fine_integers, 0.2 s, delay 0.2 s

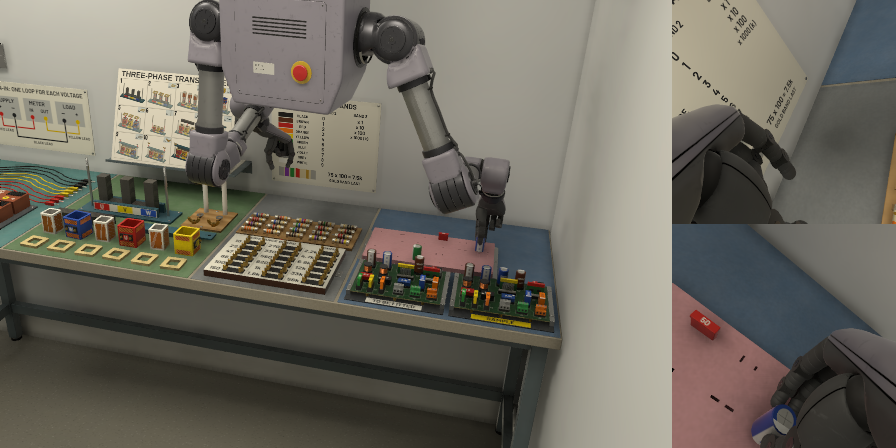R 357 -420 37, -30 -4 -95, 95 11 -31, 21, tips 15 29 124, 22 66 125, 5 65 126, -11 40 66, -27 38 59. L 371 216 157, 0 0 -100, -82 57 0, 22, tips 15 -21 124, 23 -72 125, 5 -44 74, -11 -40 66, -27 -38 59. Base. Camera -1351 -597 844, 85 31 -42, 35 -93 3
35653,-42010,3696,-19376,-21802,3417,2149,1530,2911,12420,2217,6612,12538,500,6508,12588,-1134,4040,6563,-2702,3751,5934,37092,21605,15673,-14527,27847,31,2163,1465,-2100,12411,2269,-7159,12546,500,-4366,7397,-1130,-4008,6612,-2707,-3769,5899,0,0,0

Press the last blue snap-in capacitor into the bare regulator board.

35547,-42025,3687,-19371,-21793,3429,0,1732,5418,11487,2135,5543,12173,500,5300,12008,-1134,4040,6363,-2702,3751,5734,37046,21596,15664,-14530,27851,33,2176,1478,-2045,12413,2206,-7100,12542,500,-4378,7348,-1132,-4007,6622,-2715,-3782,5881,-10,-3,-2
